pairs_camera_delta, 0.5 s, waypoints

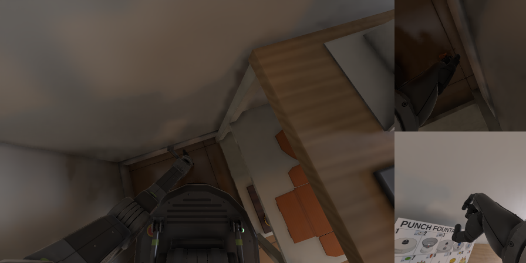R 397 -225 -70, 0 -25 97, 0 -97 -25, 26, tips 16 19 106, 16 76 107, 6 44 74, -10 41 66, -21 39 60. L 2 105 900, 69 -44 58, 45 -37 -82, 30, tips 55 -104 74, 27 -144 97, 4 -153 102, -17 -142 101, -40 -123 85. Base. Head 0 46. Camera 1006, 0 -27 -96

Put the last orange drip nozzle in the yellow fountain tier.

R: position x=+0 y=+0 z=+0 grip=-1 thumb thumb_x=+0 thumb_y=+0 thumb_z=+0 index index_x=+0 index_y=+0 index_z=+0 middle middle_x=+0 middle_y=+0 middle_z=+0 ring ring_x=+0 ring_y=+0 ring_z=+0 little little_x=+0 little_y=+0 little_z=-1 | L: position x=+0 y=+3 z=+7 rotation rx=-0.1 ry=-0.1 rz=+0.2 grip=+1 thumb thumb_x=+1 thumb_y=+0 thumb_z=+0 index index_x=+0 index_y=+0 index_z=+0 middle middle_x=+0 middle_y=+0 middle_z=+0 ring ring_x=+0 ring_y=-3 ring_z=-4 | base forward=+0 left=+0 turn_left=+0.0
